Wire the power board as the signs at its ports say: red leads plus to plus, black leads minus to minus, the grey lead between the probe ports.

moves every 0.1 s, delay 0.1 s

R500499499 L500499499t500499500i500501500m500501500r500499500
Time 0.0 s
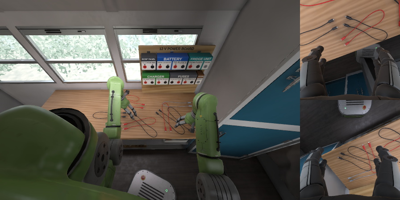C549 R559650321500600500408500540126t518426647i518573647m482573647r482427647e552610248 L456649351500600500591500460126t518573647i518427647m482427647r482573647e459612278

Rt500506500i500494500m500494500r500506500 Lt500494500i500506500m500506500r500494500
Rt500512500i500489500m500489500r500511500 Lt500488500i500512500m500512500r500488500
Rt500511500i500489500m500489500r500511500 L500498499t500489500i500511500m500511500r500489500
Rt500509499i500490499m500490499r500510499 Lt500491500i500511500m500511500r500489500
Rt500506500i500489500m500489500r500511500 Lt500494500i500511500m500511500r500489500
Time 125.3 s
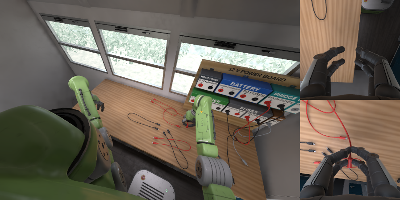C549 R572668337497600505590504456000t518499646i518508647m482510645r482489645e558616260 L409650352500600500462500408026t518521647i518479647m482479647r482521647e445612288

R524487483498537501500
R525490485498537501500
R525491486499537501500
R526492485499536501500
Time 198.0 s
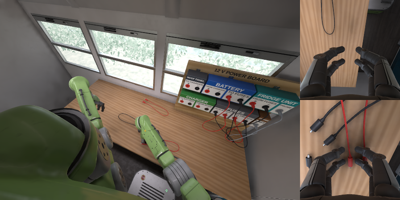C549 R495702323509600498479500402018t518483647i518517647m482518646r482482646e529629259 L410651352500600500462500408026t518521647i518479647m482479647r482521647e446612287

R501501499t500505500i500495500m500495500r500504500
Rt500505500i500495500m500495500r500504500
R501502498t500505500i500495500m500495500r500504500
Rt500505500i500495500m500495500r500504500
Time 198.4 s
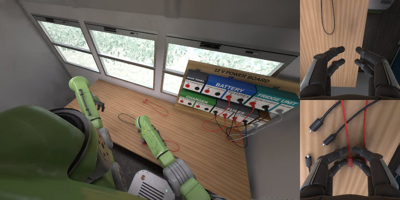C549 R495702324508600498479500402006t518489647i518512647m482514647r482486646e529629259 L410651352500600500462500408026t518521647i518479647m482479647r482521647e446612288

R501503499t500505500i500495500m500500501r500499500
Rt500505500i500495500m500501500r500499500
R501504499t500505500i500495500r500499500
R501506498500500500500t500506500i500494500
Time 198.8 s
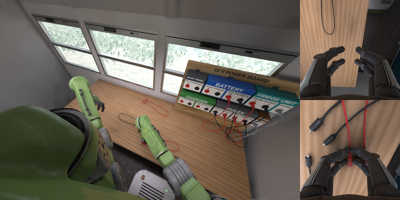C549 R495702324508600498479500402000t518494647i518508647m482514646r482486646e529629260 L409651352500600500462500408026t518521647i518479647m482479647r482521647e446612288

R501507498t500506499i500493499
R501507498500500501500t500510495i500486493m500489496r500510496
R501508498500500501500t500526483i500463475m500466482r500533482
R501508498501500501500t500538469i500449452m500451462r500548462
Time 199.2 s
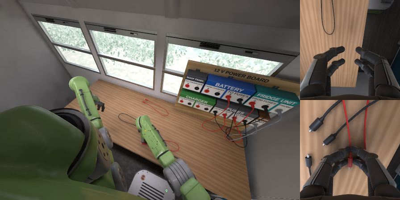C549 R494703324506600498480500402000t518495648i518507648m482513645r482488645e529629260 L409651352500600500462500408026t518521647i518479647m482479647r482521647e445612288

Rt500541464i500446445m500449455r500551455
Rt500539466i500447446r500550456
R502506498m500450456
hold
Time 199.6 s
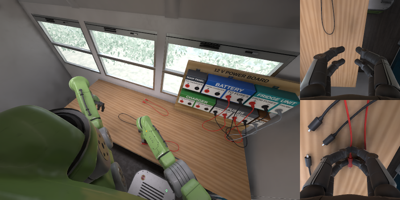C549 R495703324505600499479501402000t518498646i518506647m482511645r482490645e530630259 L409651352500600500462500408026t518521647i518479647m482479647r482521647e446612288

R502505498
R503500498
R505491498
R508477499500502500500
R510463500500506500500
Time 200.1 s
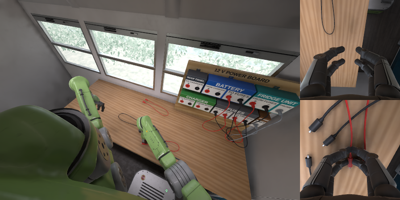C550 R496699323506600499479500402000t518498646i518506647m482511645r482490645e531629257 L410651352500600500462500408026t518521647i518479647m482479647r482521647e446612287

R515453500501513500500
R522447501501521500500
R531449502502527500500
R540455503502530500500
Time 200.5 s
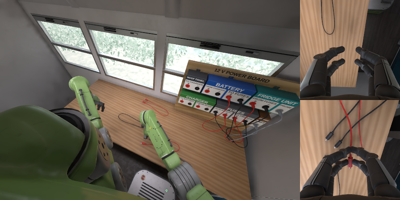C549 R505679325505600500453502412000t518498646i518506647m482511645r482490645e535625255 L410651352500600500462500408026t518521647i518479647m482479647r482521647e446612288

R549464504501533500500
R554471505501536501500
R556477504502537501500
R557479504502537500500
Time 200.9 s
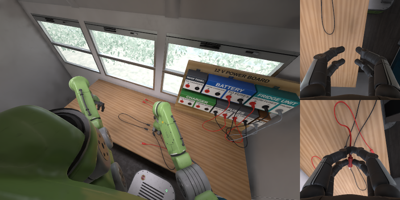C549 R523667326503600501421503439000t518498646i518506647m482511645r482490645e542623253 L409651352500600500462500408026t518521647i518479647m482479647r482521647e446612288

R557480504501536500500
R557480505501536501500e517490505
R559479505501536501500
R560479505501535501500
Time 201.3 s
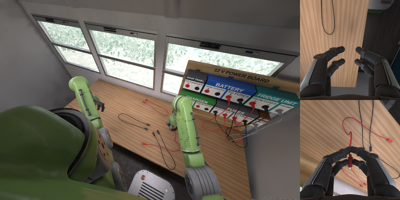C549 R546659329502600502401502486000t518498646i518506647m482511645r482490645e550620255 L409651352500600500462500408026t518521647i518479647m482479647r482521647e446612288

R558481509501531501500
R555483514501526500500
R547489521501520500500
R538495526501514500500
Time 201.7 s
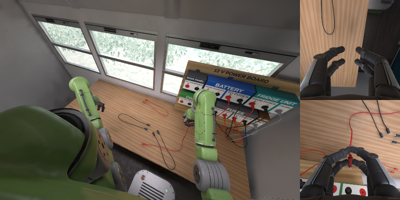C549 R570652334501600502404501528000t518498646i518506647m482511645r482490645e558616263 L409651352500600500462500408026t518521647i518479647m482479647r482521647e445613288

R527499527501508500500
R517501524
R509502517
R504501510
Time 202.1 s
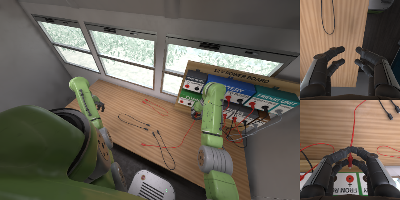C550 R580652345501600502408500538000t518498646i518506647m482511645r482490645e562614272 L409652351500600500462500408026t518521647i518479647m482479647r482521647e445613287

R502501504
R501500501
R501500500
Re499483498
